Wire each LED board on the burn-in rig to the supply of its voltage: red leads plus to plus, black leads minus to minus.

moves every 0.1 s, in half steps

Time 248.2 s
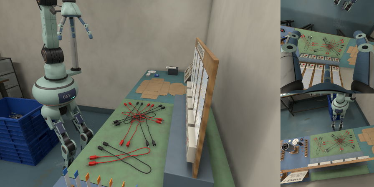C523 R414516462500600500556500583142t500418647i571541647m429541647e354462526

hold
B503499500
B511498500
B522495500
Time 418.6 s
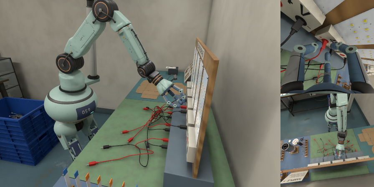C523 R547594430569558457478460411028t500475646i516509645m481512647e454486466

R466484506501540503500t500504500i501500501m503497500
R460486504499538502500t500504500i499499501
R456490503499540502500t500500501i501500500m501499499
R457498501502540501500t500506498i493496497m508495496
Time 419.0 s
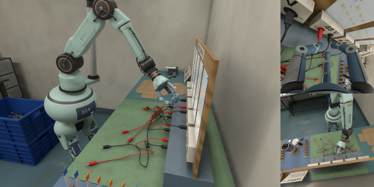C523 R538591430553559439453460421024t500479646i517510646m483510646e453484472

R459504502502538501500t500501500i499500500m501500500
R457510501501540503500t500506498i493496498m507496498
R460512500501540503500t500509496i489494495m511494495
R462516499499540502500t500498501i502501501m498501501
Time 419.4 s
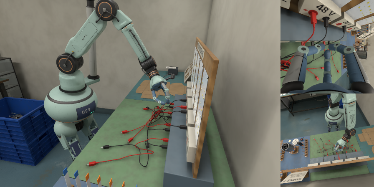C523 R527593430530561427431461439006t500487644i509505643m492505643e455485475

R462520499499540502500t500496502m494503503
R464522499502538501500
R464524499502538501500
R464524499502538501500
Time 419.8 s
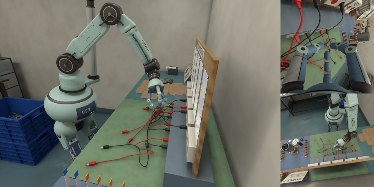C523 R518598429507562422416461461021t500481646i516509646m484509647e460490476

R466526500502538501500
R466528500501538503500
R468528499499538502500
R470528500500538500500
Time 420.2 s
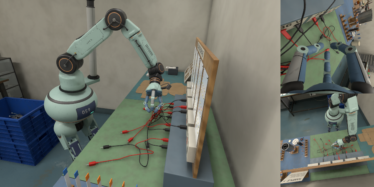C523 R510604429485562423409461487022t500481647i516509646m484509647e465496476

R468530501502538501500
R468530501502538501500
R470530500502538501500
R470532500503538499500
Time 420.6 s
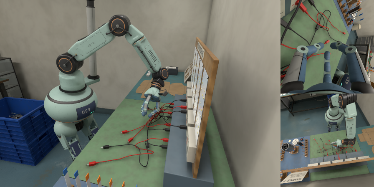C523 R503611430463563432409461513022t500481647i516509646m484509647e470503474

R470532501501538498500
R470532501500538500500
R471532502502538501500
R471532502503538499500
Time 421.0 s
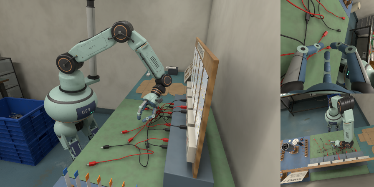C523 R496618431446564446416461538022t500481647i516509646m484509647e474510470

R472532500503538499500
R474532501502538501500
R478526500500538500500
R483522500501538498500
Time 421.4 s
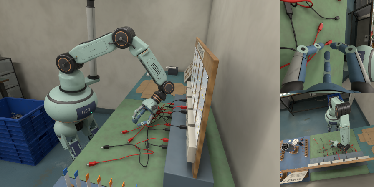C523 R490625432433564464430461560022t500481647i516509646m484509647e476517464

R485520499503538499500
R488516498503538499500
R493512497500534500500
R496506499500522500500
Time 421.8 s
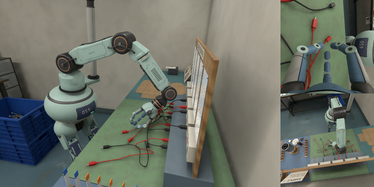C523 R488628432426565483448461576022t500481647i516509646m484509647e476523458

hold
hold
R469506492
R442512485
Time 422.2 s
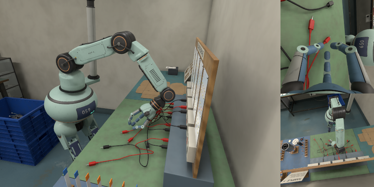C523 R483629431426565484449461577022t500481647i516509646m484509647e475522456

R447522487
R469528492498500499500
R478526496
R484518498
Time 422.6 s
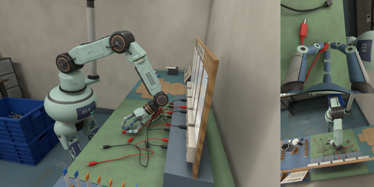C523 R476634429426565484449462577022t500481647i516509646m484509647e474522454

R488512498500500500500
R490508498t500505500i496498500m505497500
R494506498
R498504499t500505500
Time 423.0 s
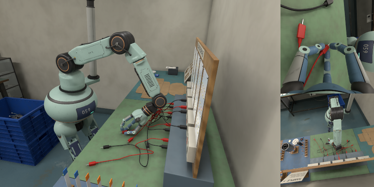C523 R474636429426565484449461577015t500485647i513508646m487508647e474522453

R500504500t500499500i496498500m501500499
R500506500t500499500i496498500
Rm500499499
Rt500503499i497498498m507495497
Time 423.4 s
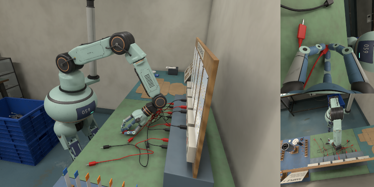C523 R474636428426565483449462577012t500486646i510506646m487509647e474523453

Rt500507497i493496495m512492494
Rt500510496i490494493m515490492
R501496503
R503488503m512489493
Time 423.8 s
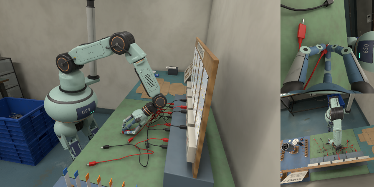C523 R474635429426565484449462577005t500487646i505503643m490509646e474523453

R507478503t500508496i497498498m509490494
R508474501t500507497i500501500m507491495
R506482500
R502494501m507490495
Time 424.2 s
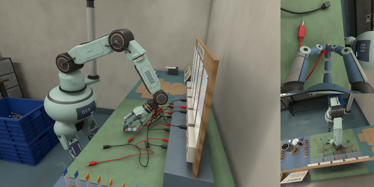C523 R476631429426565484449462577006t500487646i505503643m490508647e473520454

hold
hold
R500492500499486502500t500511494i494497497m513487491
R502484501499470502500t500516491i489493493m518484486
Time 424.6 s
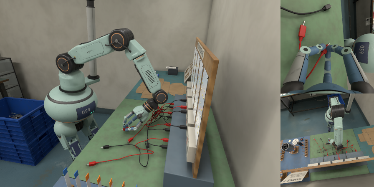C523 R476630429427564478444461573005t500487646i504503642m490508647e473519455

R506478502499464502500m518483486
R509474499499462504500t500516491m518483485
R516470491499462504500i492495494
R521468489497464503500
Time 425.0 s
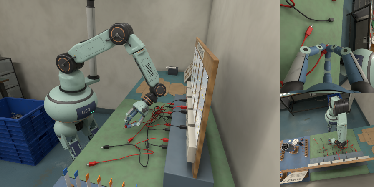C523 R479624427435563458427460555004t500487646i503502642m489508646e473513461

R524470488497464503500
R526470486497464501500
R530470483497464501500
R530470483497464503500i493495495m518482485
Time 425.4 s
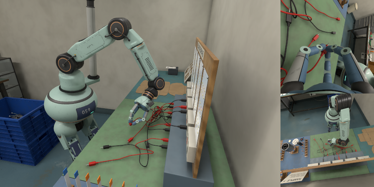C523 R484618424446561442416460537004t500487646i503502642m489508646e471507466

R528472483497464503500
R528472483497462501500
R530472483496462500500
R529472481496464500500
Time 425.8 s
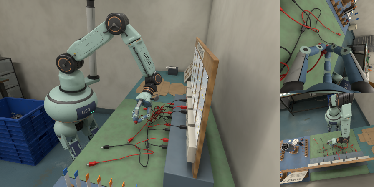C523 R492611419466559427409459510004t500487646i503502642m489507646e468501468

R529472481497464501500
R529470481496464500500i494496496m517481485
R528472483496464500500
R529474481496464499500
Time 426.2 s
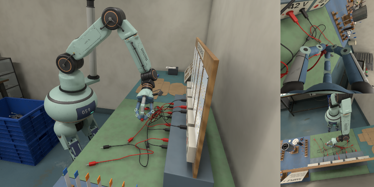C523 R499605415487557419410459486004t500487646i503502642m489507646e463495469

R529474481496464499500t499517490
R529474481496464500500
R529474479496462500500
R531474480496462499500t499518490i495496497m518480484
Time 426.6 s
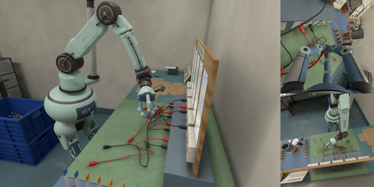C523 R507599410510554417417458463004t500487646i503502642m489507646e458490468

R530476482496464499500t499520488i492495494m521479481
R531476480496464499500t499519489i494495496m520480483
R531478480498464499500t499521487i491494494m522478480
R532478478497464497500t499523485i489493492m525477477
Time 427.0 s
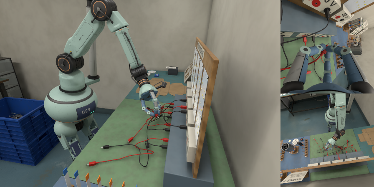C523 R515594406533552421430458443004t500487646i503502642m489507646e453485464

R534480478497462497500t499524484i488492491m526477475
R536482479497462497500t499524484
R538488478497464497500t499523486i489492492
R538494478497464497500
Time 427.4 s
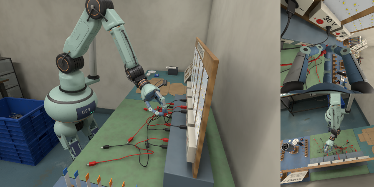C523 R524591402554549432447457427003t500487646i503502642m489507646e449484459

R537500480497462497500t499523485m526476475
R534508483497462497500
R531516486499462497500
R528520487499464497500t499523485i490493493
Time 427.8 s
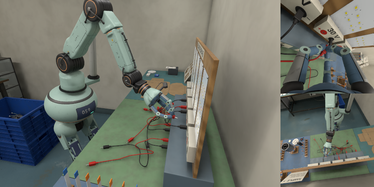C523 R531593399572547449469457415003t500487646i502501642m489506646e449486452

R523520489497462497500
R516518491498462495500
R512514492500464496500
R508510495500466496500t499524485i491494493
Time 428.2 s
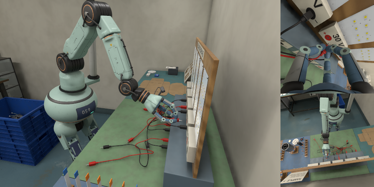C523 R535596399583545467489456411003t500487646i502501642m489506646e449491444

R504506495499478497500
R501502496501492498500t499524485i492494494
Rt499524485m525476475
Rt499524485
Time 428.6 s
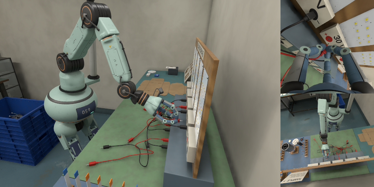C523 R535597399586544475497456410003t500487646i502501642m489506646e448493440

Rt499524485i493494495m525476476
Rt499524485
R500500500t499524485
Rt499524485
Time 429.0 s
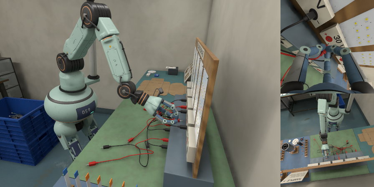C523 R535597399586544475497456410003t500487646i502501642m489506646e448493440

Rt499524485i494494495
Rt498524485
Rt498524485
Rt498524485i494495496
R502500501501496503500t498524485
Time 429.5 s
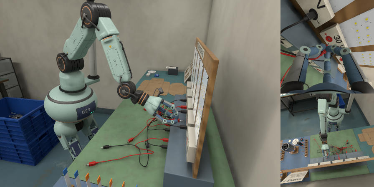C523 R535597399586544475497456410003t500487646i503501642m489506646e448493440

R505500504502490507500t498524484i495495496m525476475
R510500502502492507500t498524484
R518502496t498524484
R521502495t498525484i494494496m527475473
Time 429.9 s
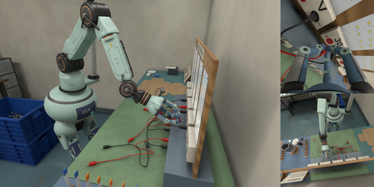C523 R538597399586547480502457410003t500487646i503501642m489506646e448493440

R519500494t498525483
R519498494t498525483
R519502494t498525483
R524504494t498525483m526475474
